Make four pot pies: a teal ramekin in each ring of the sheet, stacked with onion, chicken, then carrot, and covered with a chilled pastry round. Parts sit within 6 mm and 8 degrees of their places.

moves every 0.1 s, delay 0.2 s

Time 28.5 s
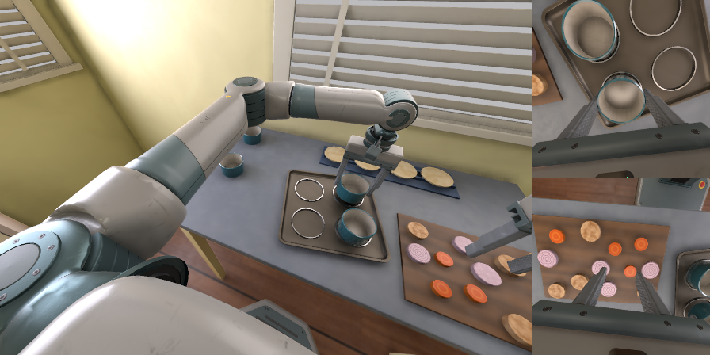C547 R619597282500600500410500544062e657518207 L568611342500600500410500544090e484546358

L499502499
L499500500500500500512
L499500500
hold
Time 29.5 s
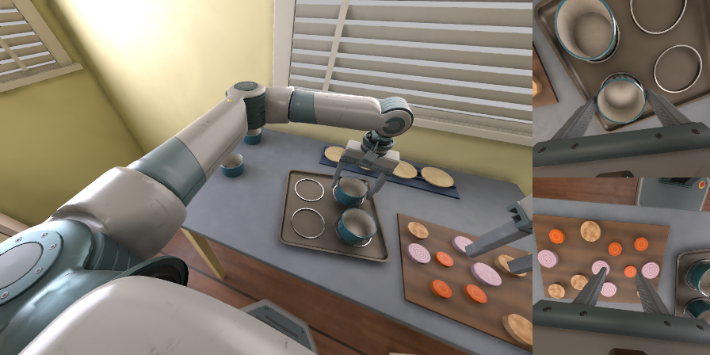C547 R619597282500600500410500544062e657518207 L568614342500600500410500544102e484548358

L497460500
L494451501
L482447505
L469452509500500500506e472473507
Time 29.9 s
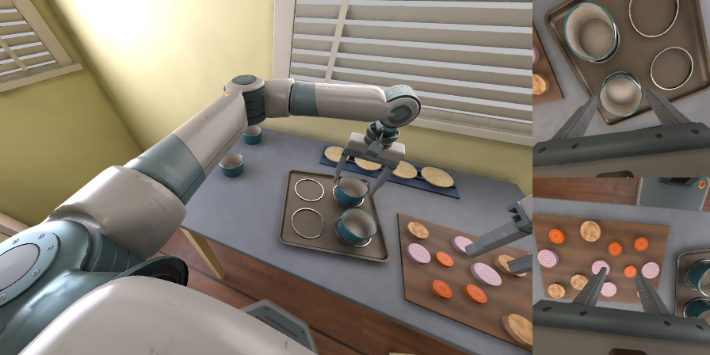C547 R619597282500600500410500544062e657518207 L568603342500600500410500544102e484542358

L454468514e459480511
L443485517
L438498519
L436504519
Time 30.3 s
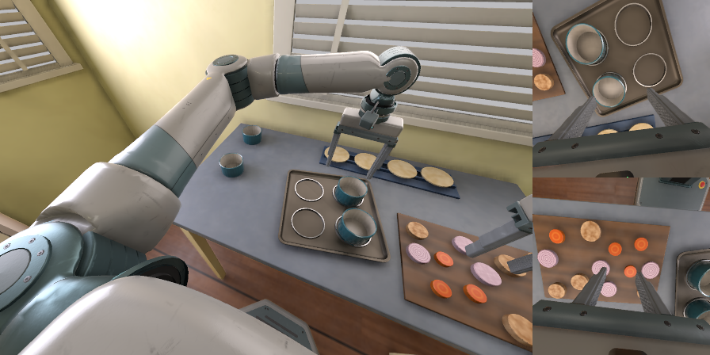C547 R619597282500600500410500544062e657518207 L554591346500600500410500544108e471534361

L436507519
L436508519
L436508519
L436508519
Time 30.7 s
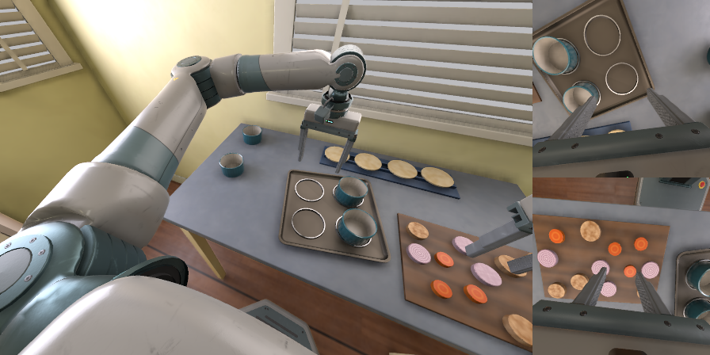C547 R619597282500600500410500544062e657518207 L533593353501600500410500544108e449537364

L436508519e438507495
L436507519
L436507519
L437507519
